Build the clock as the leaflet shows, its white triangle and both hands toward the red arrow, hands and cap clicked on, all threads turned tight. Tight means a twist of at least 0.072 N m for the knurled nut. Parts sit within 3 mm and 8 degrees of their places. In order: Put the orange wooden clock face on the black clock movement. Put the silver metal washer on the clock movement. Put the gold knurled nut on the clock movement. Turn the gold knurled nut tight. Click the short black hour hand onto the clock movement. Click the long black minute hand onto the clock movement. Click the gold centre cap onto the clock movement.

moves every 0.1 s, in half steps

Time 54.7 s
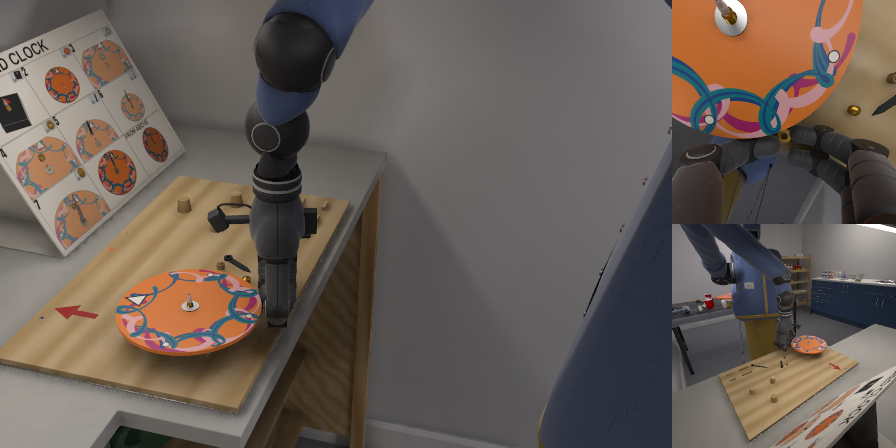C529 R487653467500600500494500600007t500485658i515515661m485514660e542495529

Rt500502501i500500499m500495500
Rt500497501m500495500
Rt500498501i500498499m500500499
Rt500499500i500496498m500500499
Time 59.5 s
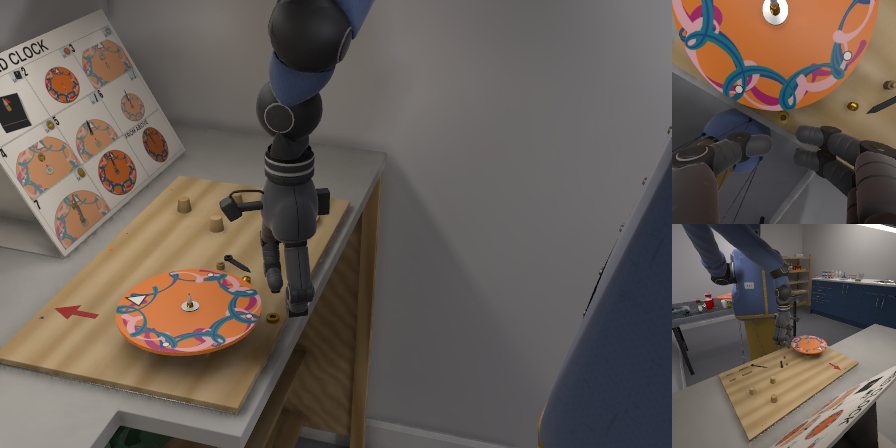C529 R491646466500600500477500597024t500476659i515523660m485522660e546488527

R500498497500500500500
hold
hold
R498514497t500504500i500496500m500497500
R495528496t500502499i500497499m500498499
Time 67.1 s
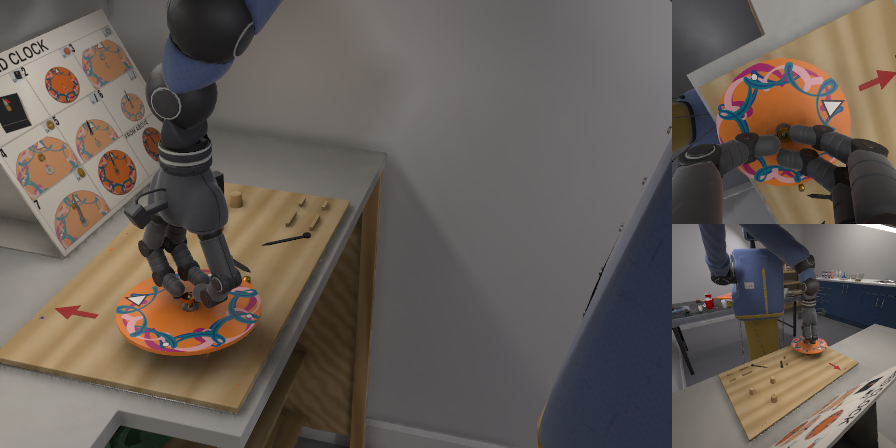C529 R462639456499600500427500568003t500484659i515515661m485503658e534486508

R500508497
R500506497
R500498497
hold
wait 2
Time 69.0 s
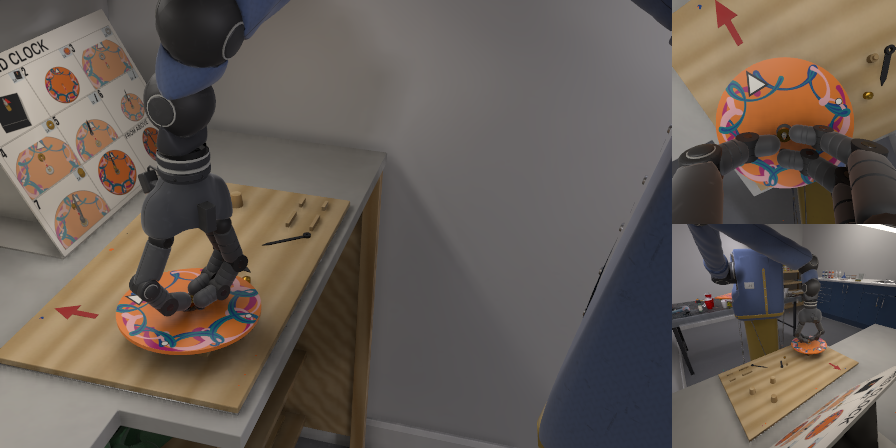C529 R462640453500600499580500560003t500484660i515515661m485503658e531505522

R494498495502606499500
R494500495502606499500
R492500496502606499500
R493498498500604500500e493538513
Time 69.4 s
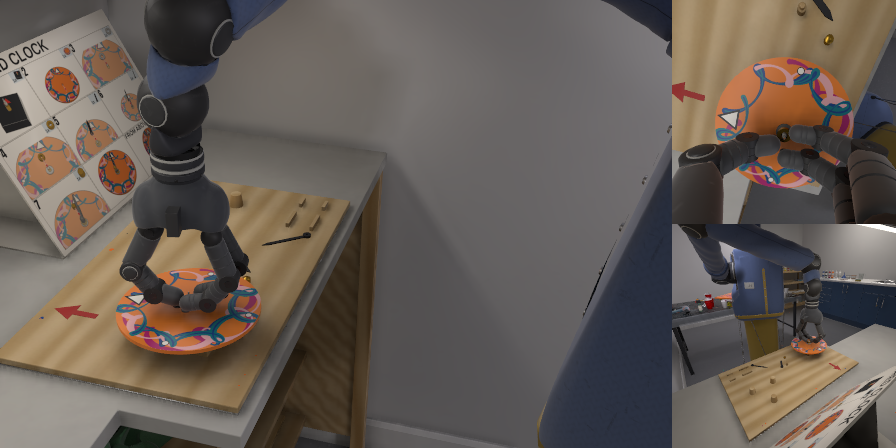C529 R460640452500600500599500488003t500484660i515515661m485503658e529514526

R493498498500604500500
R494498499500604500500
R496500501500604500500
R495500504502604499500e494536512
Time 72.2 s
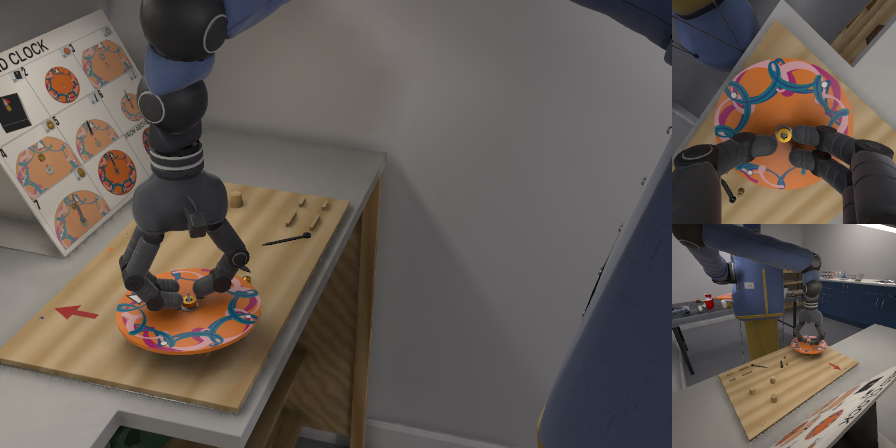C529 R459641456500600500410500456014t500481659i515518660m485517660e529522531

R495498494500398500500e499470483
R497498492501398502500e500464480
R497496492501398502500e501464479
R498498491500398500500e501466479
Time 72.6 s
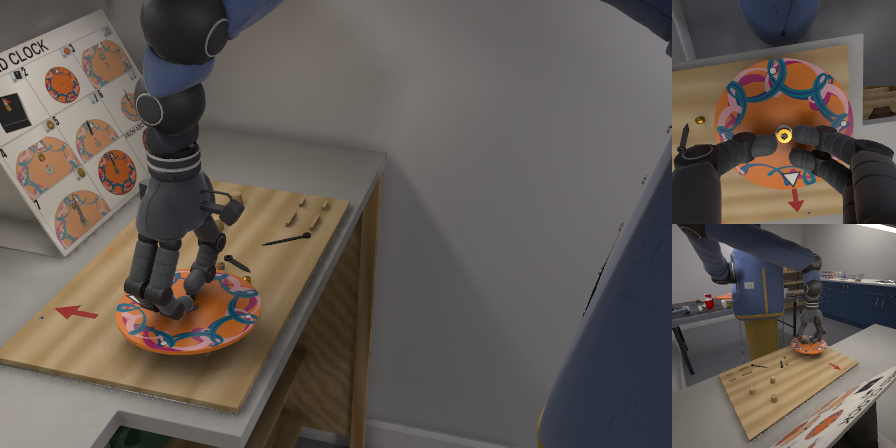C529 R458641455500600501463501407014t500481659i515518660m485517660e529515527

R498498491500398500500e501468479
R501498492500396500500e501466479
R504498492500394500500
R504498492498394501500e504464476
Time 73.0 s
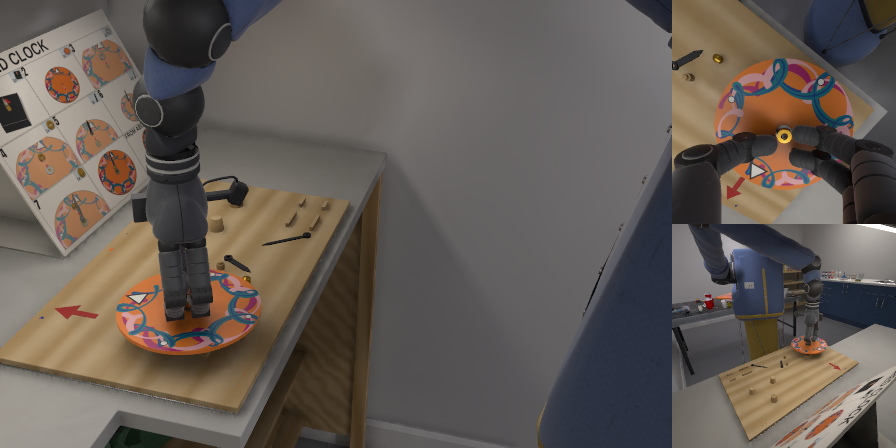C529 R459641454500600500538500407014t500481659i515518660m485517660e530507522

R504498492498394501500e505462474
R505496494500394500500e503462472
R507496492500394500500e503464472
R508498494498394501500e506464472
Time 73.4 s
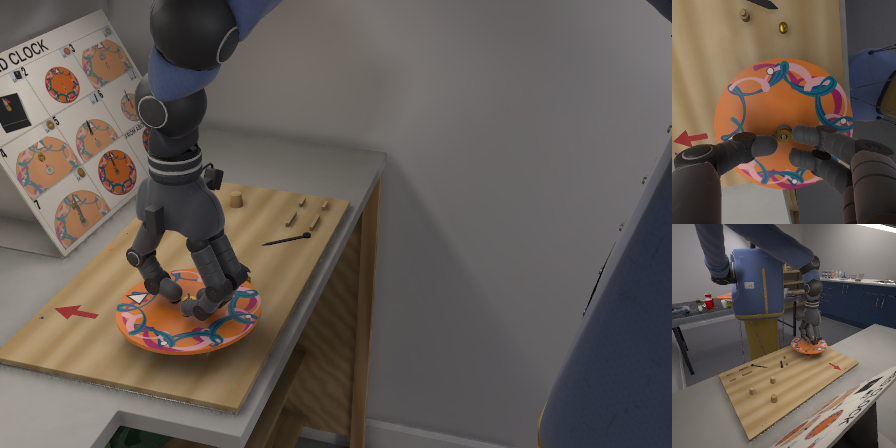C529 R460641452500600500592500460014t500481659i515518660m485517660e531498515

R508498497498394501500e507464469
R507498499500392500500e507462467
R507498499500394500500
R507498499498394501500
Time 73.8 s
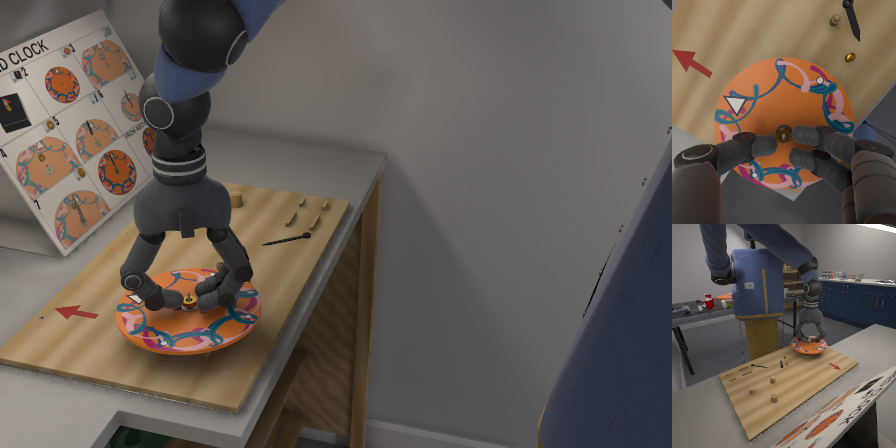C529 R461641453500600500593500536014t500481659i515518660m485517660e532490508

R507498502498392501500e507464464
R506498505500394500500
R505496504501394502500
R502498503498394501500e505468458
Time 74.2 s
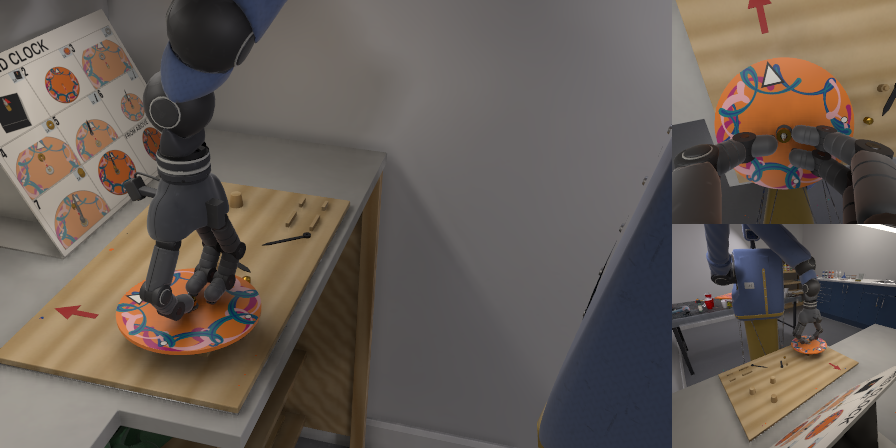C529 R462641454500600500541500591014t500481659i515518660m485517660e534482499

R502498506498394501500
R502498506500394500500
R501498504500392500500
R498498504500396500500
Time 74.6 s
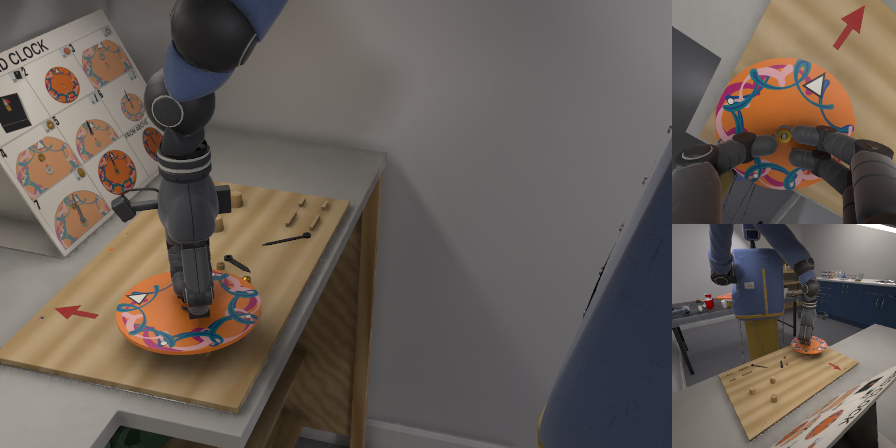C529 R462641455501600500466500594014t500481659i515518660m485517660e535475489

R498498504500410500500e498498491
R498496504498428501500e497518532
R500498503498452501500e496524544
R500498503500472500500t500505500i500496500m500496500e495518529
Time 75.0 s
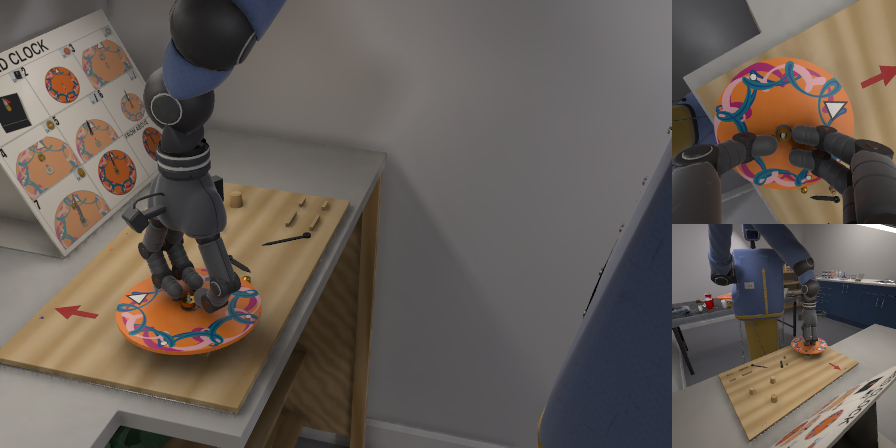C529 R462641456501600500427500569014t500481659i515518660m485517660e535476491

R500498497500486500500t500506500i500495500m500495500e494516522
Ri500495500m500495500e496516521
R500498497500498500500t500499500i500499500m500495500e496518524
Rm500495500e494518522
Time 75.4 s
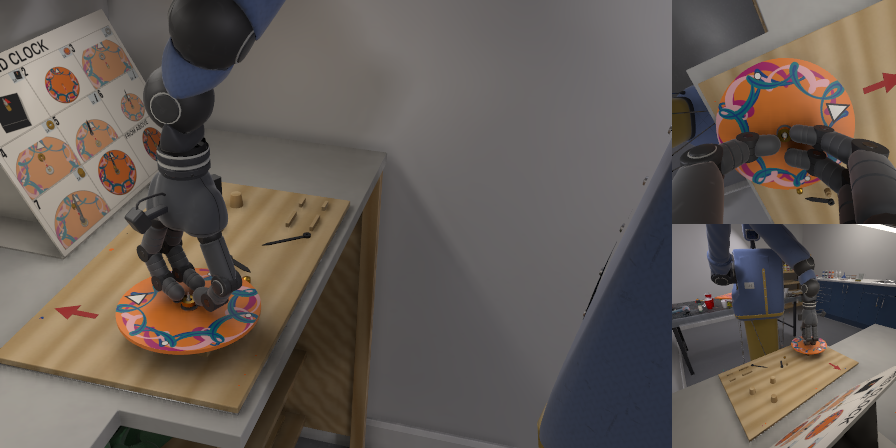C529 R462640456501600500424501565007t500484660i515516661m485511660e534478495

Rt500499499m500495500
Rt500503498i500497498m500500499
Rt500505498i500497499m500500499
Ri500496499
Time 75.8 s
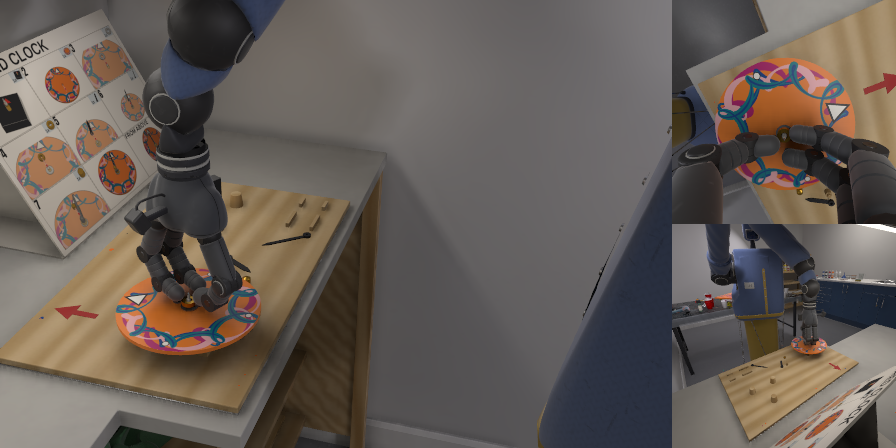C529 R462641456501600500424501565006t500484659i515515661m485509659e534479497

R500498497501502502500t500505497i500495498m500499499
R500498497501522502500t500506497i500494497
R502498496500546500500m500498499e494536548
R504498495499568498500e491554570
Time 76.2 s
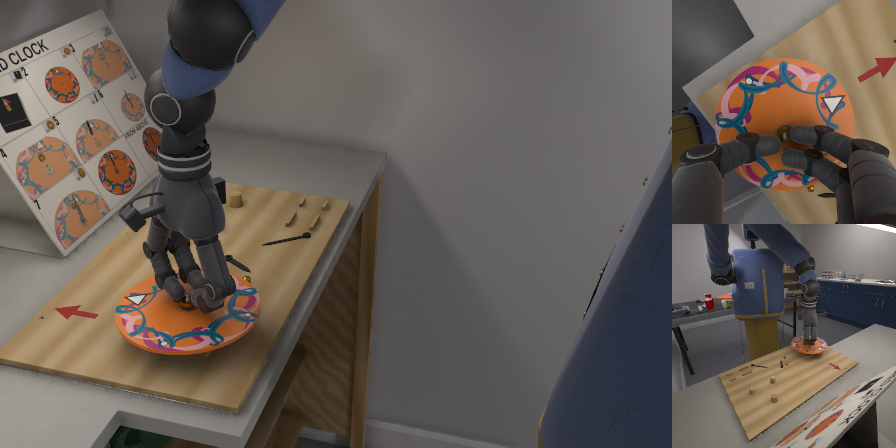C529 R462640455500600500440500580005t500484659i515516661m485508659e534482500

R504498495499582498500
R502498493502590499500
R503498490502596499500
R500498490502602499500
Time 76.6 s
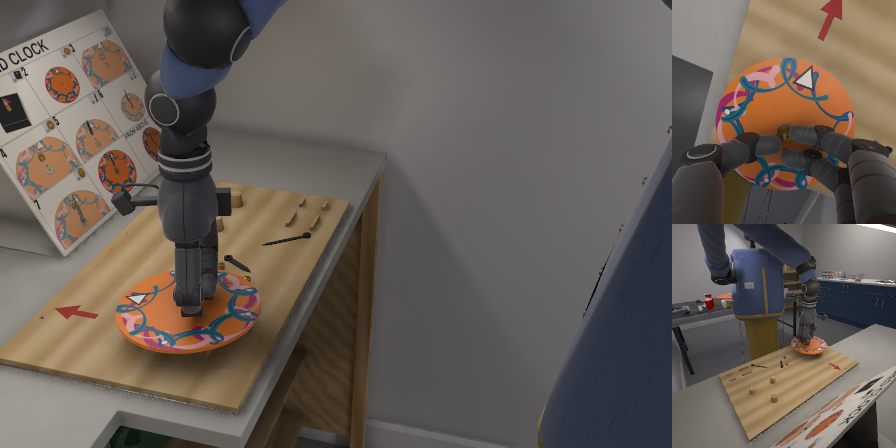C529 R462640454501600499503501600004t500485659i515516661m485507658e533491511

R500500490500606500500
R500500490500606500500
R497498492502606499500e491544527
R494498492502606499500e489542521
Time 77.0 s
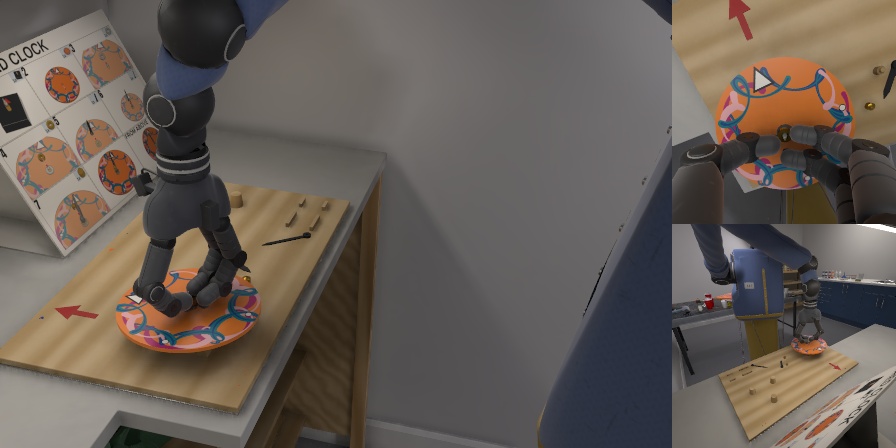C529 R462641453500600499572500570004t500485659i515516661m485507658e532500519

R494500492502606499500e490542523
R495498494500606500500e491544525
R495498496500604500500e492544522
R493498498500600500500
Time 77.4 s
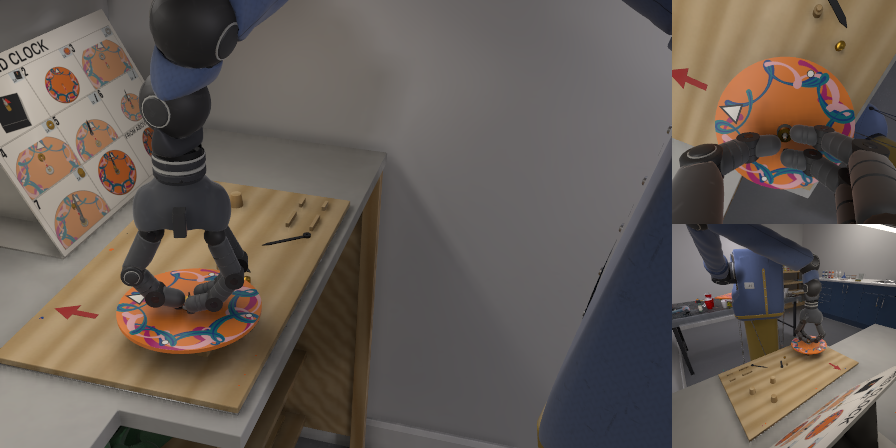C529 R460641452500600499600500501004t500485659i515516661m485507658e530508524

R493498498500592500500e493524508
R494498499502590499500
R494498499502596499500e495526509
R496500501500602500500
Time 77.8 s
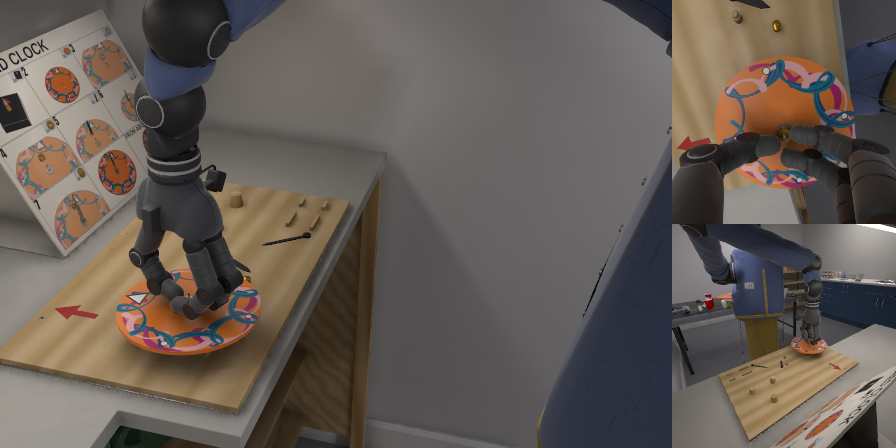C529 R459641453499600500578500437004t500485659i515516661m485507658e529514526

R495498504500604500500
R496498505500602500500e495538516
R498498504502602499500
R500498503502602499500
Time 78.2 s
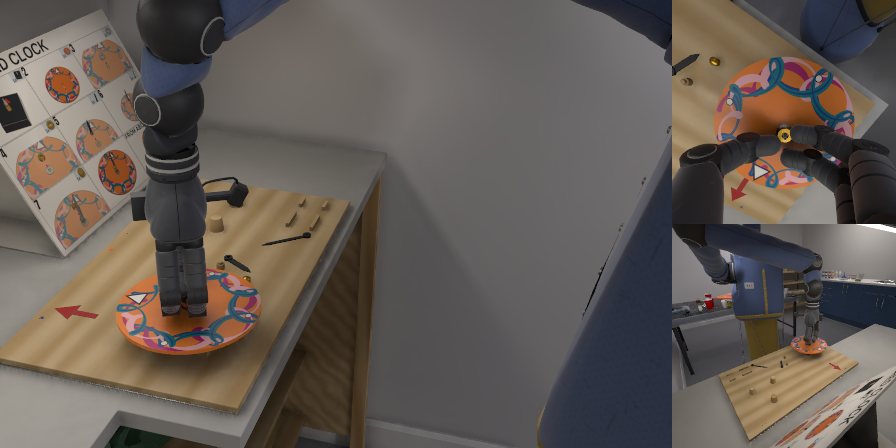C529 R458641454499600500515500401004t500485659i515516661m485507658e528521530

R501498504500602500500e499538518
R501498504500602500500
R504498505500600500500e497530510
R504498502500602500500
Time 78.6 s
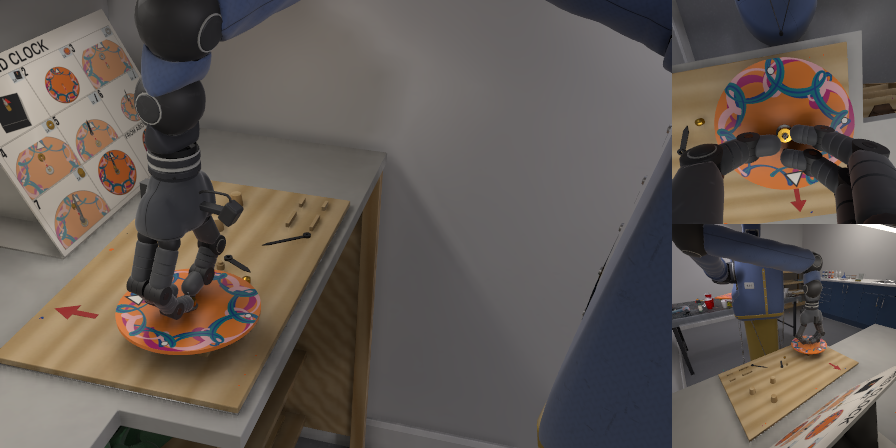C529 R459641456499600500444500417004t500485659i515516661m485507658e528528533

R504498502500602500500
R506500501500600497500e499516506
R506498501500596497500
R506498501502592499500i500493497e501506504
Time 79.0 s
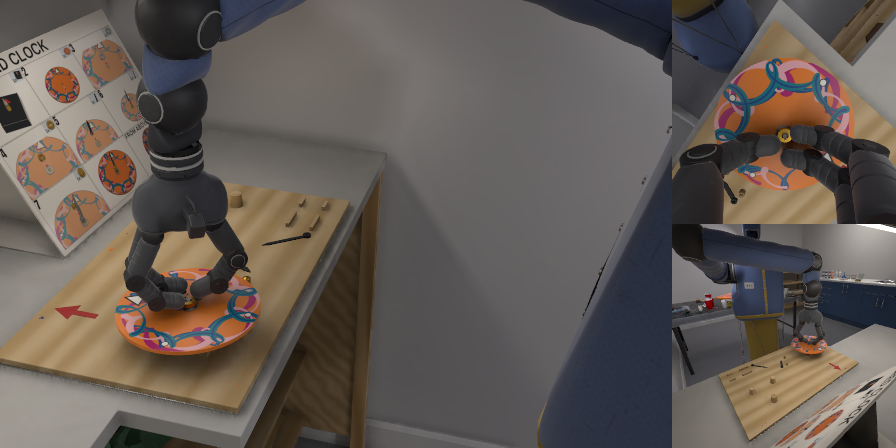C529 R460641456501600500404501474004t500485659i515516661m485507658e528532535

R504498499500574500500t500502499i500497499e504484499
R504498499500550500500t500499500i500501500e505460491
R502498499500526500500t500498500i500502500m500502500
R502498499500510500500t500497500i500504500m500504500e501486494
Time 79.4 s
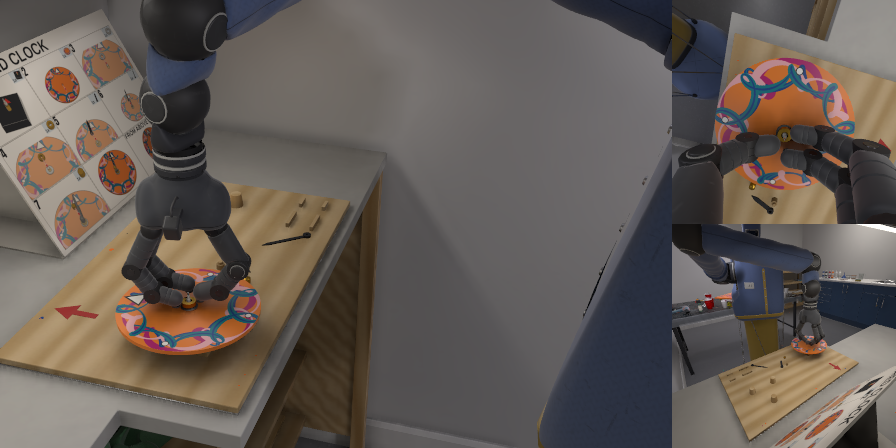C529 R460641456501600500400500506006t500483659i515517661m485508658e529527534

Rt500496500m500509501e500494497
Rt500498499i500501499m500508501
R500498497i500499499m500506501
R498498497500474500500m500503501
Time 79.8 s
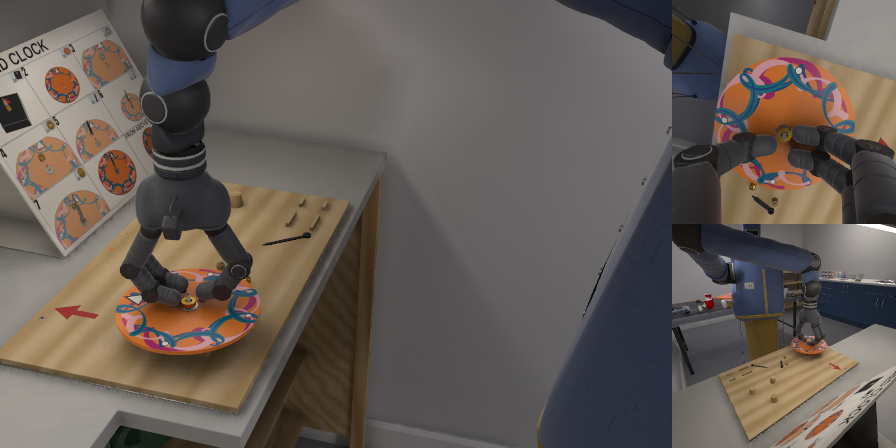C529 R460641457500600500400500505014t500481659i515518660m485516659e529526533

R495498496501436502500m500502501
R494498495501410502500
R494500492500400500500e498468481
R495498494500398500500e500464480
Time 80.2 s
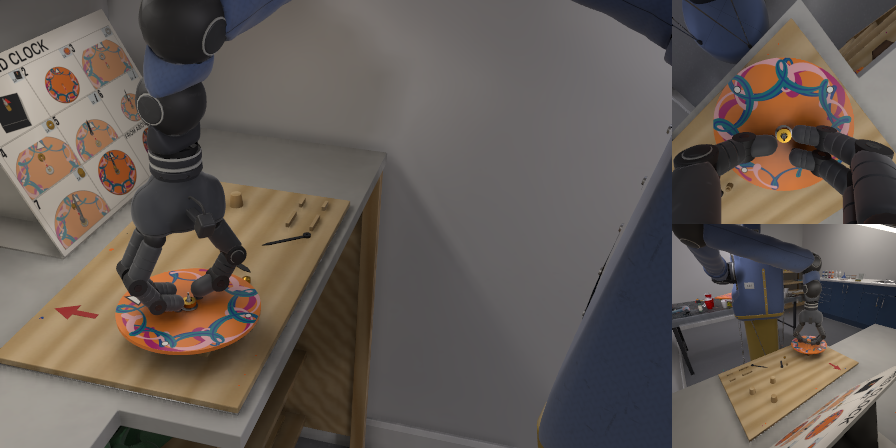C529 R459641456500600500418500443014t500481659i515518660m485517660e529521531

R497498492500398500500e500466480
R497498492500398500500e500468480
R498498491500398500500e501468482
R498496491498398501500e502466480
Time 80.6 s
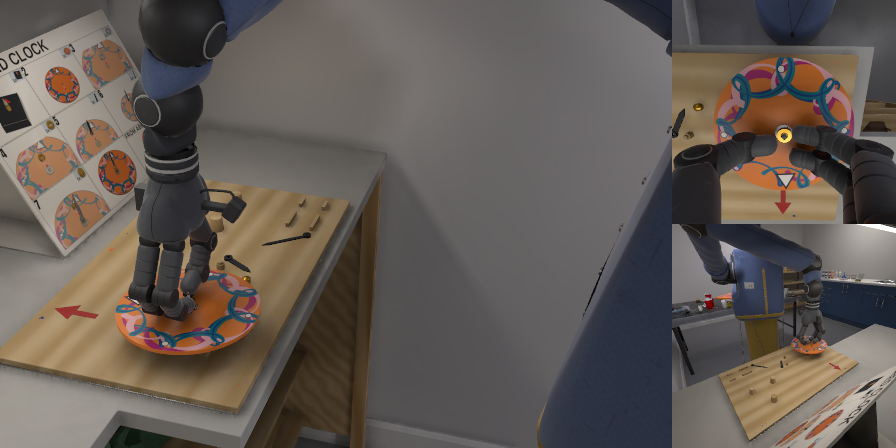C529 R458641455500600500478500402014t500481659i515518660m485517660e529513526

R501498492500398500500
R501498492501396502500
R503498490498394501500e503466478
R505496494498394501500e506460475
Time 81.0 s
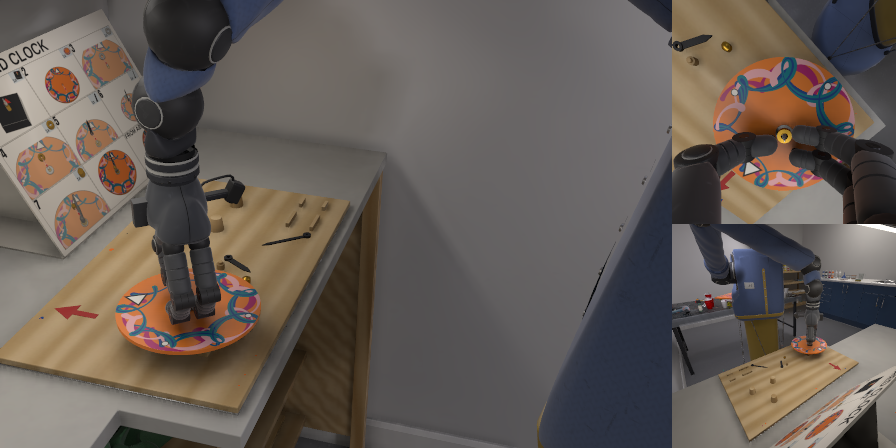C529 R458641453500600500551500414014t500481659i515518660m485517660e530506521

R505496494500394500500
R507498492501394502500
R508498494500394500500e506462472
R508498497498394501500e507462469
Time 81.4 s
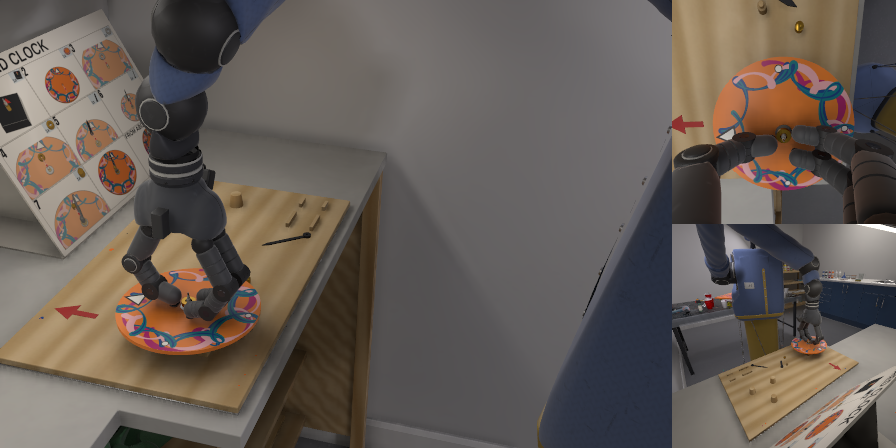C529 R460641452500600500597500475014t500481659i515518660m485517660e531497514

R507498499498394501500e507462469
R508498501500394500500
R508498501500394500500
R506498501500394500500e506466462
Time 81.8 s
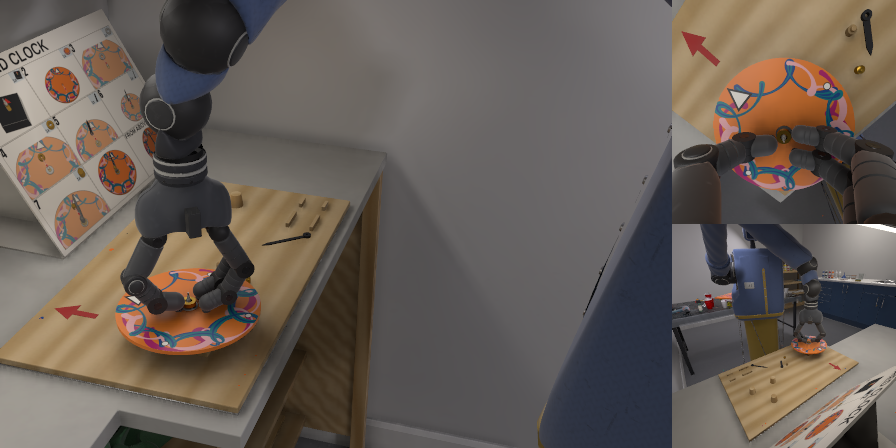C529 R461641453500600500587500549014t500481659i515518660m485517660e532488507

R507498502498394501500
R505496504498392501500e507464457
R504496505500394500500
R502498506500394500500
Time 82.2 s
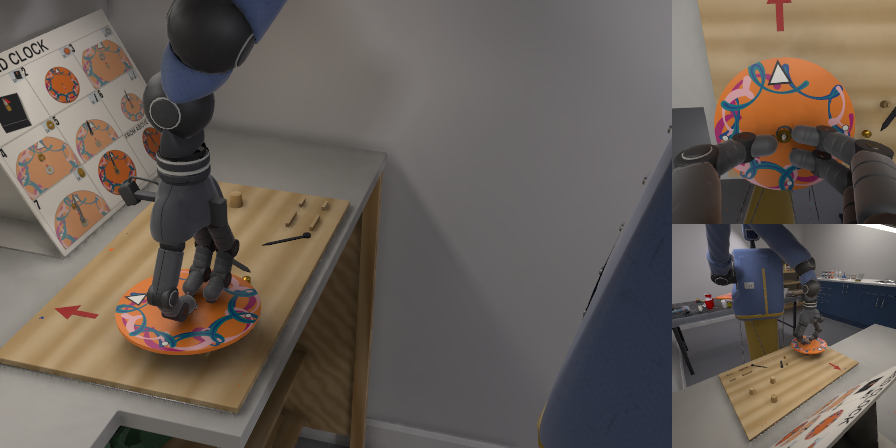C529 R462641454501600500527500596014t500481659i515518660m485517660e534480497

R502498506500394500500
R499498506498394501500e503474449
R498498504498394501500
R498498504500406500500e499496486
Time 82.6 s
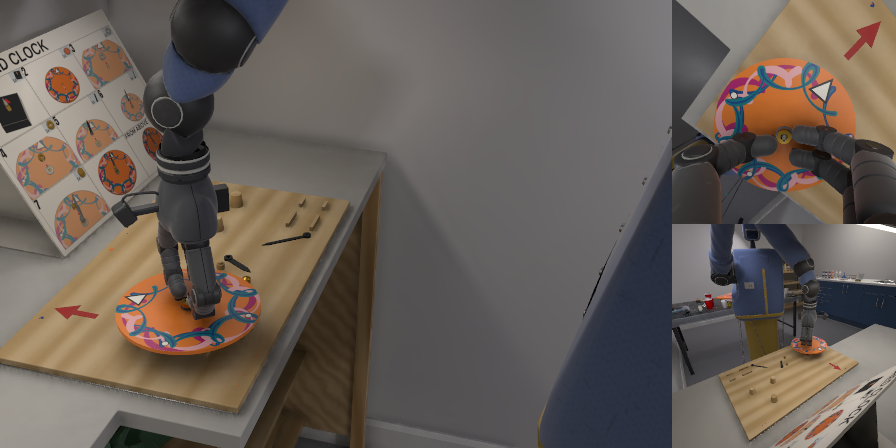C529 R462641455501600500452500588014t500481659i515518660m485517660e534474486

R498496504500424500500e496518531
R500498503500448500500e494524545
R500498503500468500500t500503500i500497500m500497500e496518531
R500498497500484500500t500505500i500495500m500495500e496514521
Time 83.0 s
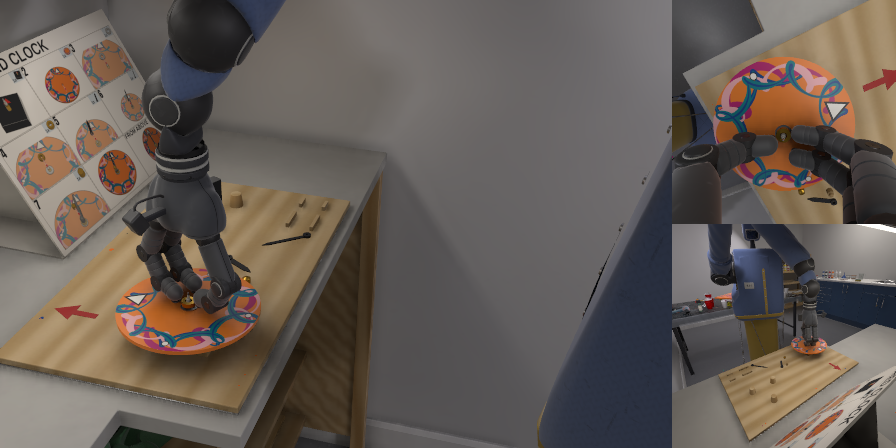C529 R461641456501600500426501567012t500482659i515517660m485516660e534477491

R500498497500494500500t500505500i500495500m500495500e496514521
R500498497501498502500t500499500i500495500m500495500e496516524
R499498498500498500500i500500499m500495500e496518524
Ri500500499m500495500e495514516
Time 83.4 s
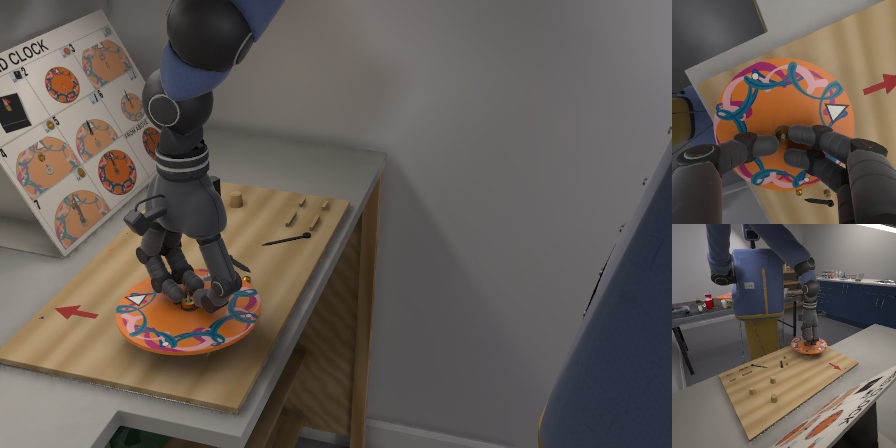C529 R461641456501600500424501565008t500482659i515514660m485510660e534479496

Rt500502499i500498499m500500499
Rt500505498i500497499m500500499
Rt500506497i500495498m500499498
R502498496501502502500t500504498i500496499m500499499
